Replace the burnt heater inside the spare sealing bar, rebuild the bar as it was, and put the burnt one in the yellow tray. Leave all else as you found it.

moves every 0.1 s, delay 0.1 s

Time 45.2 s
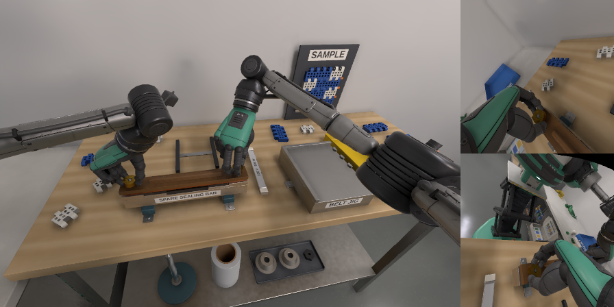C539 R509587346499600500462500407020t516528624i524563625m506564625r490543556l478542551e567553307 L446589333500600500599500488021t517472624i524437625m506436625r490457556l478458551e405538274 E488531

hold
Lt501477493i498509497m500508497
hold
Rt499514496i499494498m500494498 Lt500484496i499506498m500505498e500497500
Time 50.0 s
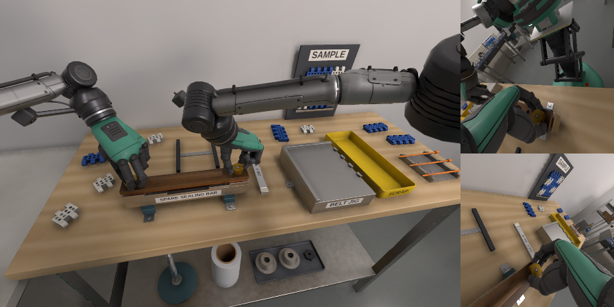C539 R508587346500600500570500571021t516529624i524565625m506566625r490540564l479539558e568521307 L446589333499600499413499550024t516472624i524435625m506432625r490460566l478461559e404534273 E488531

R501500499500444501500r500500497l501501497 L500499500501442499500t500490498m500507498r500500497l501499497e462493459
R501500499500444501500t498516495i499494498 L500499501501443499500t501490497i499507498m499509497r500500497l501499497
R501499499500447501500r500500497l500500498 L500499501501447498500t500488497i499508498r500500497
R500499500500450500500r500500497l500500498 L499499502501450498500m499509497r500500497l500500498e484481471
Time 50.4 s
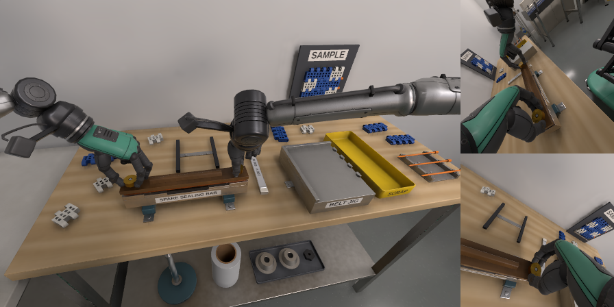C539 R508587346500600500507500600021t517530624i524565625m506566625r490540561l479540555e588520300 L446589332498600499402498481021t516469623i524436625m507432625r490460562l479460556e388532256 E488531

R500499500500454501500 L499499502501454499500r500500497l500500498
R500499500500458501500 L498498501501458499500l500500498
R500500500500460501500t498515495m500490496r500501498l500501499 L498499501501460499500r500499498l500499498
R500499500500461501500 L498499501500460500500e505479500
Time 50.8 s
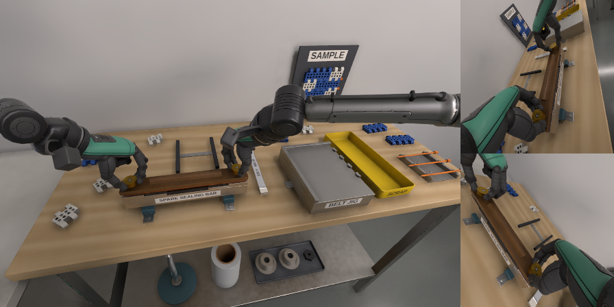C539 R508588346501600500437501578021t516530624i523565625m506566626r490540558l479540553e599524294 L447589332500600499440499420020t517469624i524436625m506432625r491460558l479460553e383525247 E488531

R499499500500461501500 L498499501500460501500
R500499501500460501500r499501499l500501499e497509504 L498499501501459501500r499499499l500499499
R499499500500457501500 L497499501501456500500e514488517
R499499500500454500500e483512514 L497499501501453500500
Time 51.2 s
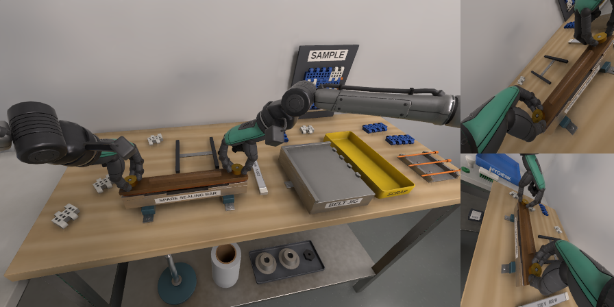C539 R509587346500600500405500532021t515530624i523565624m506566625r490541557l478541551e601528293 L447589332501600500494500400020t517469624i524436625m506432625r490459557l478459551e385518249 E488531

R499499501500450500500r500502499 L497499501500450501500t498489496r500499499
R499499501500447500500 L496499501500446501500
R499499500500444501500e456509523 L496499501500444501500e537496536
R498499500500443500500 L496499500500443500500e539498535
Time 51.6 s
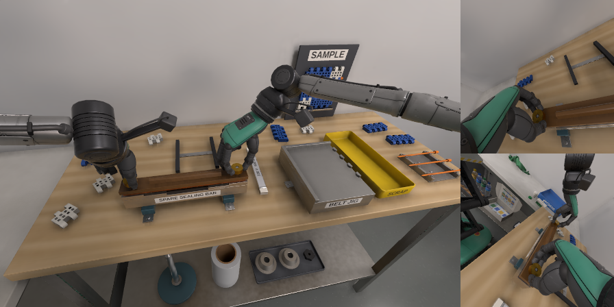C539 R509587346500600500408500461021t516530624i523564624m506566625r490543556l478542551e591533300 L447589333501600500562500422020t517470624i524437625m506433625r490458556l478458551e395514261 E488531

R498499500500443500500 L496499499500442500500e538504532
R498499500500443500500 L496499499499442501500e536509529
R498498499500455499500 L497498498499455501500t498486496i499505498m500505498r500499500
R498498499500476499500t497516495m500491497 L498498498499477501500
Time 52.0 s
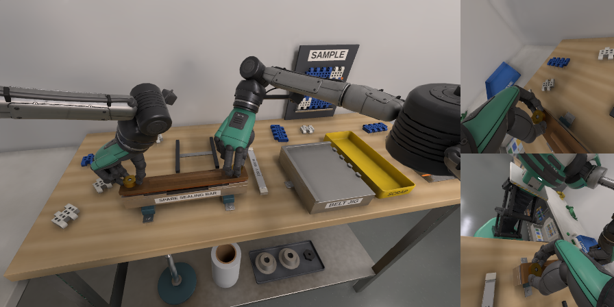C539 R509588346498600500457499410021t516530624i523565624m506566625r490543556l478542551e569535308 L446589334501600501598499482020t516472624i524438625m506434625r490458556l478458551e410516274 E488531

hold
hold
hold
R499499499500500500500 L499499499500500500500
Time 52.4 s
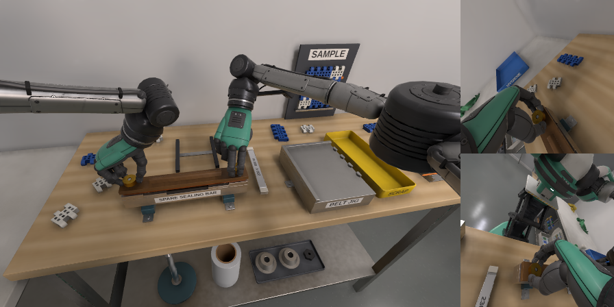C539 R509587346498600499476499403021t516530624i524565625m507566625r490543556l478542551e564535309 L447588333500600500600500502021t516471624i524438625m506434625r490457556l478458551e414517276 E488531

hold
L499499498
hold
R499499499500500500500 L499499499500500500500
Rt496515495
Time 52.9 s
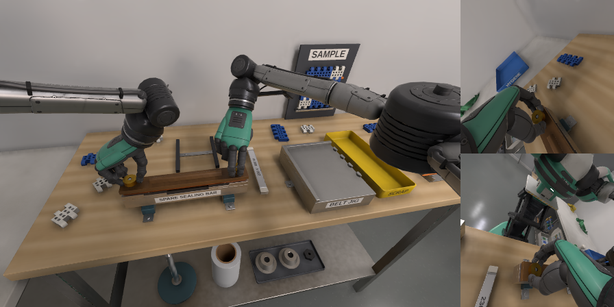C539 R509587346498600499476499403021t516530624i524565625m507566626r490543556l478542551e564535309 L447588334500600500600500502020t515471624i524438625m506434625r490457556l478458551e414517276 E488531

hold
hold
R498499499501500498500t497511497i500496499m500493497 L499499498t500490497i499503499m500504498
R498499498501500497500t499503499i500499499m500498499 L499498497t500497500i500501500m500501500
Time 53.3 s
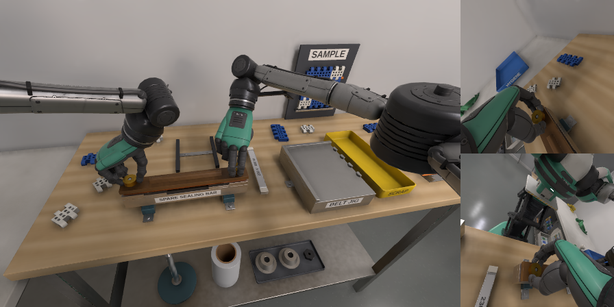C539 R509587346497600499476498403021t515530624i524565625m507566626r490543556l478542551e564535309 L447588334501600501600499503020t515471624i524438625m506433625r490457556l478458551e414517276 E488531

Rt500499500i500501500m500501500 Lt500501500i500499500m500499500
Rt500499500i499502500m500501500 Lt499502500i500499500m500499500
Rt500499500i500502500m500502500 Lt499502500i500498500m500498500
R500499499500503499500t499498500i500503500m500503500 L500499498500503501500t499502500i500498500m500497500
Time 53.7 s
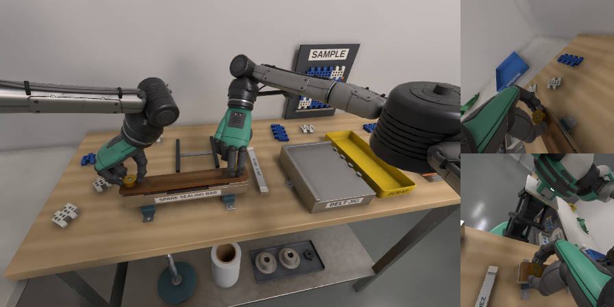C539 R509587346499600500476499403025t516527624i524566624m507567626r490543556l478542551e564535309 L447588333501600501600499503024t516473624i524436625m506432625r490457556l478458551e414517276 E488531

R500499499500522499500t499494500i500506501m500506500r500499502l500499501 L500500499500522501500t499505500i500493500m500495500r500501502l500501501
R500500499500543499500t499493500r500498504l500499503e543500491 L500500499500544500500t499506500i500493500l500501504e474490482
R501499499500555499500r500497505 L500499498500555500500r500502506l500501503
R501498498500557500500t499498500r500499506l501499505e556496481 L500498498500556501500t500502500i499497500r500501504l501501505e463494469
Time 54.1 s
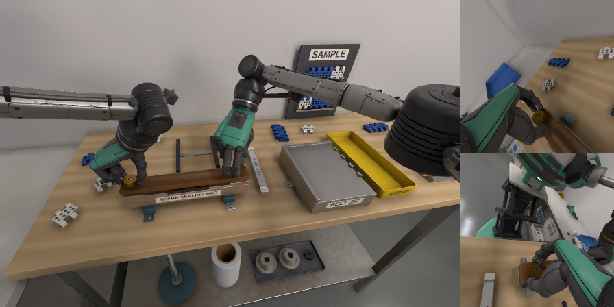C539 R509587346500600500457500410033t516523624i524571625m507572626r490543557l478541551e572535307 L447588333500600500598500481032t515477624i524432625m506428625r490458557l478459551e409515272 E488531

R500499498500557500500 L500499498500556500500l500500503
R500499499500557500500i500501500r500500504l500500503e546490476 L500500499500556500500r500500502l500500503e463504463
R500500500500554500500l500500502 L499500499500553500500r500500502l500500502
R500499500501550501500r500500502l500500502e527481480 L499500499500549500500
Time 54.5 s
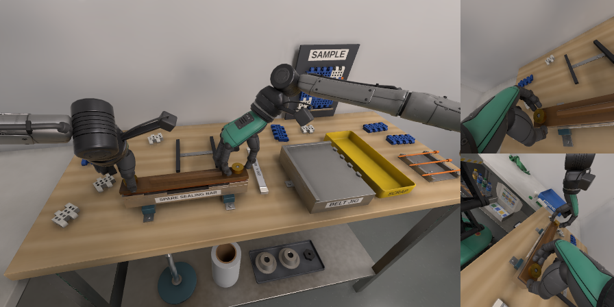C539 R509587346501600500402501480038t515520624i523573625m507574626r490541564l479540557e593532299 L447588333500600499545500411038t515480624i523427625m506427625r490459562l478460557e394515259 E488531

R500499499501546501500 L499499500501545499500r500500502
R500499499500542501500r500500501 L499499500500542499500r500500502l500500501e486507480
R500500499500541500500 L499500500500540500500
R500500500500540500500l501499501 L499500502501539500500r500500502
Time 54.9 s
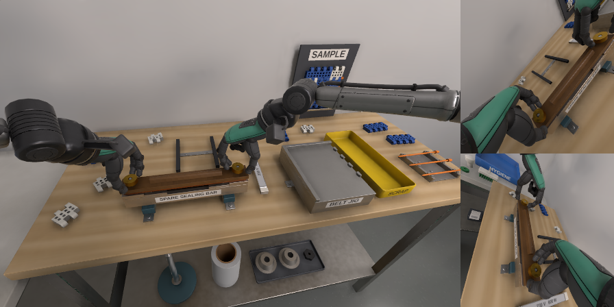C539 R509587346500600500411500545039t515520624i523573625m507574626r490541566l478540559e601525293 L447588332500600499479499402038t515480624i523427625m506427625r490459565l478460558e385518248 E488531

R500500500500539500500e494496504 L499499502501539499500l501501501
R500500501500540500500 L499500501500539499500e497531505
R500500501500544499500 L499500500500543500500e501539513
R499498501500549499500 L498500500500548501500
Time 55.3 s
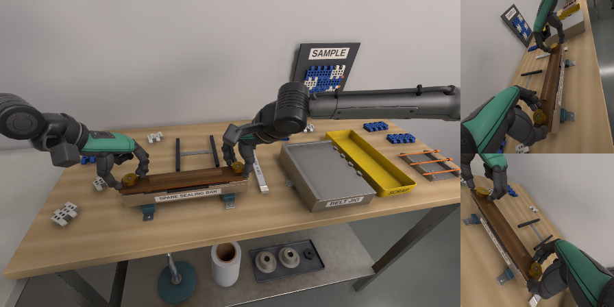C539 R509587346500600500450500586039t515520624i523573625m507574626r490540566l479539560e599521293 L447587332500600500430500429038t515480624i523427625m506427625r490459566l479461560e383525248 E488531

R499500500500553499500 L499501500500553500500
R500500501500555499500 L500500501500556500500
R501500501500557499500e451498520 L501500501500557500500e533505541
R500500501500557499500 L501500500500557501500
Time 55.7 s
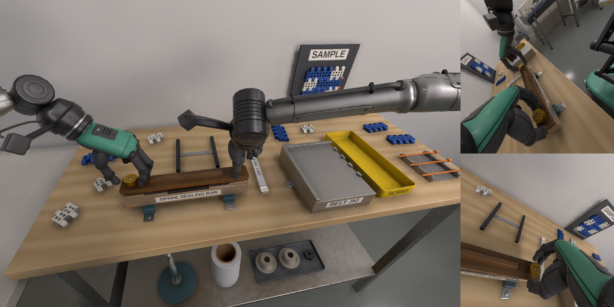C539 R509587346500600500521500598039t515520624i523573625m507574626r490540566l479539560e585519301 L446588333500600500400500495038t515480624i523427625m506427625r490459566l479461560e390536259 E488531

R500500500499557499500e451505514 L501499500500557501500e544496539
R500500498499556499500e452496508 L500500500500556502500
R500499498499541499500e464492503 L500498501500540502500
R500499499500519499500 L500499500500518502500
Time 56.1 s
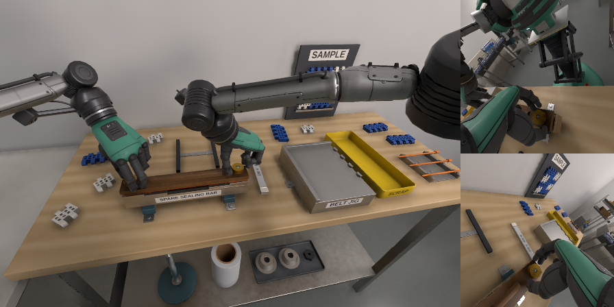C539 R509587346500600500586500551039t515520624i523573625m507574626r490540566l479539560e565519307 L447588333501600500428501570038t515480624i523427625m506427625r490459566l479461560e406535274 E488531

hold
L500499499500501501500
hold
L500500500
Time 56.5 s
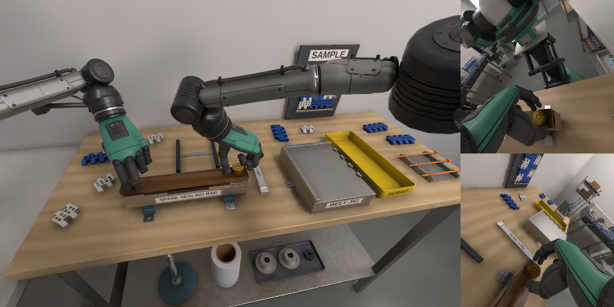C539 R509587346500600500593500536039t515520624i523573625m507574626r490540566l479539560e561518307 L447588333500600500440500580038t515480624i523427625m506427625r490459566l479461560e410535277 E488531

hold
hold
R499499500
hold
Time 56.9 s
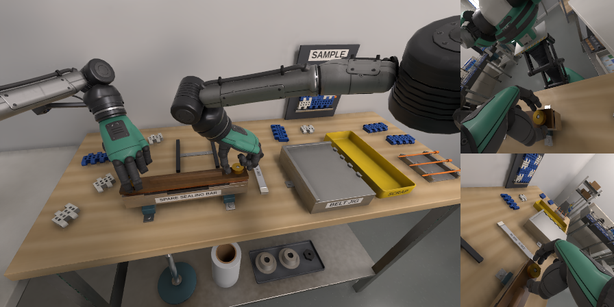C539 R509587346500600500593500536039t515520624i523573625m507574626r490540566l479539560e561518307 L447588333500600500441500580038t515480624i523427625m506427625r490459566l479461560e410535277 E488531

hold
R500500500t500501500i500499500m500498500 L499500500
Rt500505500i500495500m500494500 Lt500496500i500504500m500504500
hold
Rt500505500i500495500m500494500 Lt500496500m500504500
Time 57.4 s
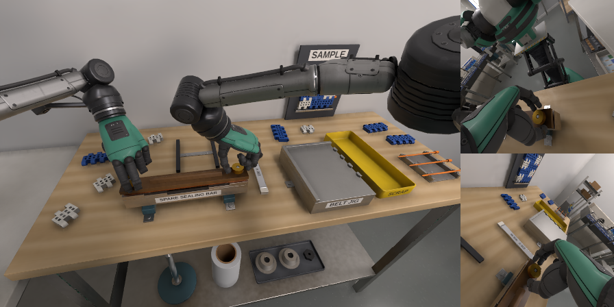C539 R509587346500600500593500536033t515522624i524571625m507570626r490540566l479539560e561518307 L446588333500600500441500580034t515478624i523429625m506429625r490459566l479461560e410535277 E488531

Rt500504500i500495500m500494500 Lt500497500i500504500m500504500
Rt500504500i500495500m500494500 Lt500497500m500504500
Rt500502500i500495500m499499500 Lt500497500i500504500m500504500
R499500500500496500500t500499500i500494500 L500500500500496500500t500497500i500504500m500502500
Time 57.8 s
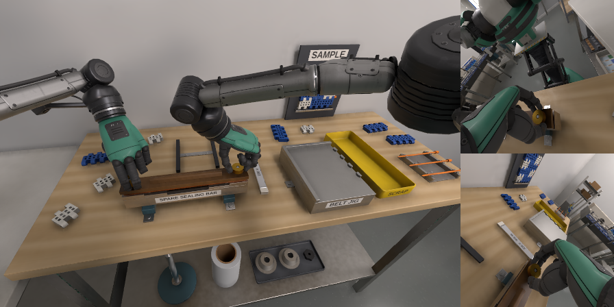C539 R509587346500600500593500536025t515526625i524565626m507565626r490540566l479539560e561518307 L446588333500600500441500580026t515474624i523433625m506433625r490459566l479461560e410535277 E488531

R499500499499477500500t501507498i500497499m499495498l500500499 L499500500500477500500t500497500m500499500
R500500499499457501500t501513497i499495498m500491497r500500497l500500498e530489493 L499500499500456500500t500501500i500499500m500501500e464499475
R500500498500446501500t501514497i499495498l501500497 L499499499501446500500t500495499i500502500m500504499r500500499l500500499
R500499498500444501500t500515496i499494498m500492497r500500497e546492486 L500499500501443499500t501489497i499505498m500508497r500500497l500500497
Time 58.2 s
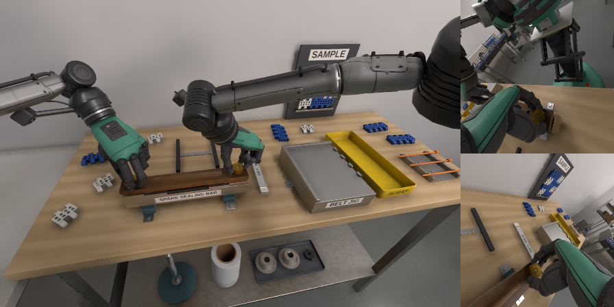C539 R509587346500600499577500563022t516527624i524563625m506564626r490540565l479539559e567516305 L446588332499600499419500558024t515473624i524435625m506432626r490459566l479461560e403535272 E488531

R500499499500444500500t499516496i499492498m500491497r500500497l501500497 L500499501501443499500t501484496i499508498m499511497l501500497e462495458
R500500499500444501500t498516495i499491497m500490496r500500497 L499499501501443499500t501486496m499511496r500500497
R500500498500447501500r500500497l500500498 L499499501501446499500i499508498r500500497l501499497e476487464
R500500498500451501500r500500497l500500498 L499499501501450499500e484482472
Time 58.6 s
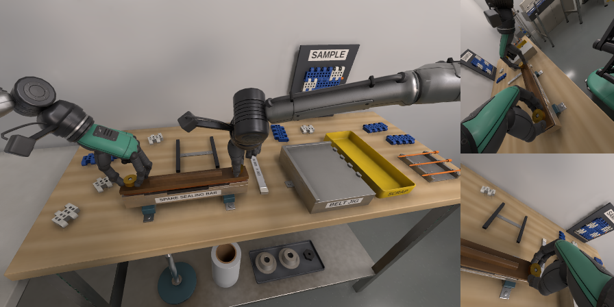C539 R508587346501600500497500600021t517529624i524564625m507565626r490540561l480539555e586515300 L446589332499600499404499471021t516470624i524435625m506432626r490459563l479461557e388533256 E488531

R500500499500454501500 L499499501501454499500t499487496r500500497
R500500499500457501500t499514496r500501497l500501498 L498499500501457499500r500500497l500500498
R501500499499459501500 L498499500501459499500e498484492
R500499499499461501500 L498500500501460500500r499500497l500500498e501491498
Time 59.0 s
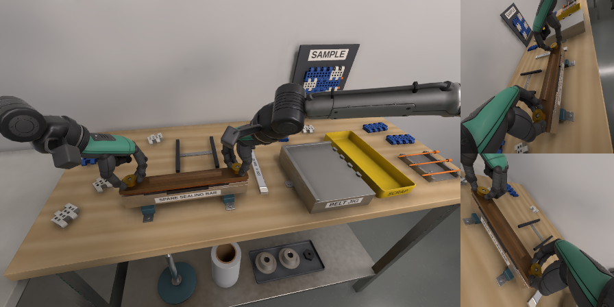C539 R508587346501600501437500577021t515529624i524563625m507565626r491541558l479540553e598519293 L447588332500600499441499419021t517470624i524436625m506433625r491460560l479460554e383526247 E488531

R500499500500461501500i498492498r499501499l500501499 L498499500500460500500
R500499500500461501500 L498499501500459500500
R500499500499458501500 L498499501500457501500t498487496r500499499l500499499
R500499500499455500500r500501499l500501499 L498499500501454501500
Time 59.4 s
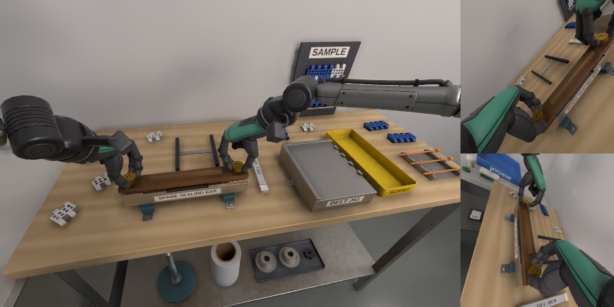C539 R509586345501600501405500531021t515529624i524563625m507565626r490542557l479541552e601524293 L447587332501600499495499400021t517470624i524436625m506433625r490460558l479460552e384522248 E488531

R500499500500451500500e474514519 L498499500500451501500
R500499500500447501500 L497499500500447500500t497487496r500499499l500499499
R499499500500444501500e456508523 L497499500500443501500
R499499500500443500500 L497499500500442501500
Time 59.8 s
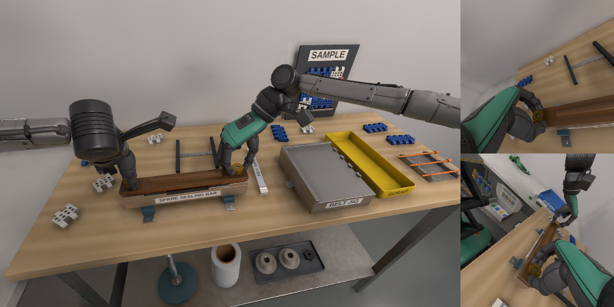C539 R509587346500600500405500469021t516528624i524563625m507565626r490542556l478542551e591532300 L447588333501600500554499416021t517470624i524436625m506433625r490459557l478459551e393521260 E488531

R499499501500443500500 L497499499500442501500t497486496m500509497r500498499e538504533
R499499501500444500500e443501515 L497499499499443501500e539498528
R499499500500456499500 L498499498499455501500e533492519
R499499500500477499500 L499499498500477501500
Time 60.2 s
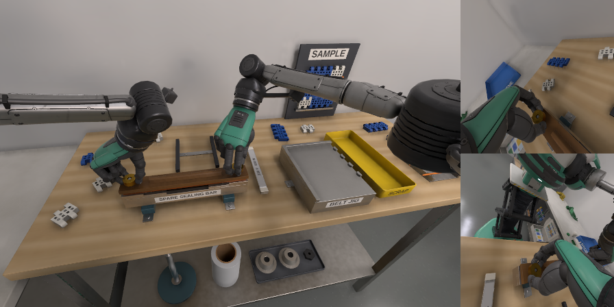C539 R509587346498600500465499406021t516528624i524563625m507565626r490542556l478542551e570534308 L447588333501600500600499491021t515471624i524437625m507434625r490457556l478458551e409521274 E488531

Rt498516495r500501500
L499499497
R499499500501500499500
L500499499500500500500
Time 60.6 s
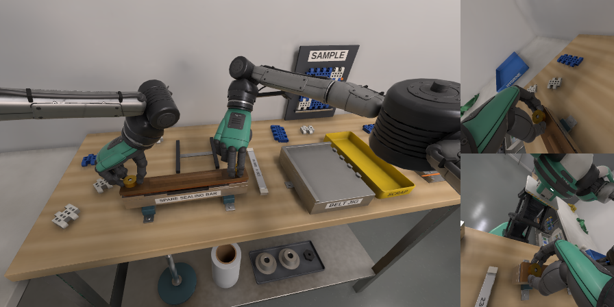C539 R509587346499600499476499403021t516528624i524563625m507565626r490543556l478542551e563534309 L447589334500600501600500502021t515471624i524437625m507434625r490457556l478458551e413520276 E488531

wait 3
L500499499
hold
Rt497516495i499493498m499490496
hold
Lt500484495i499505498
hold
hold
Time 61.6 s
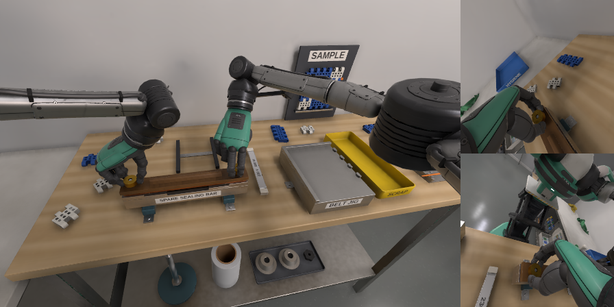C539 R509587346499600499477499403021t516528624i524563625m506565626r490543556l478542551e563534309 L447589334500600501600500502021t515471624i524437625m507433625r490457556l478458551e413520277 E488531

hold
Rt497513496i499495498m500492496 L499499498t500488497i499505499m499507498
Rt499505499i500498499m500497499 L498499497499499500500t500495499i500502500m500503499e502495500
Rt500499500i500501500m500501500 Lt500501500i500499500m500499500e503491499
Rt500499500i500501500m500501500 Lt499501500
Rt500498500i500502500m500501500 Lt499501500i500498500m500498500
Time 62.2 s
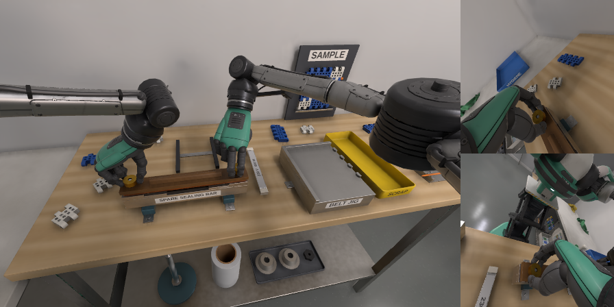C539 R509587346499600499477499403023t516528624i524564625m506566626r490543556l478542551e563534309 L447589333500600500600500503023t516472624i524436625m507433626r490457556l478458551e414518276 E488531

R499500499501504499500t500498500i500502500m500502500 L499500498500504500500t499501500i500498500m500497500
R499500500501523499500t499495500i500506500m500505500r500500501l500500501 L500500499500523500500t499504500i500494500m500495500r500501501l500500501
R500500500500543500500t499492500i499508500m500507500r500498503l500499504 L500500499500544501500t499506500i499492500m500495500r500502504l500502504
R502499499500554500500t499494500i499506500r500497504l500499503e555498487 L500499498500554501500t499506500r500501503l501503504
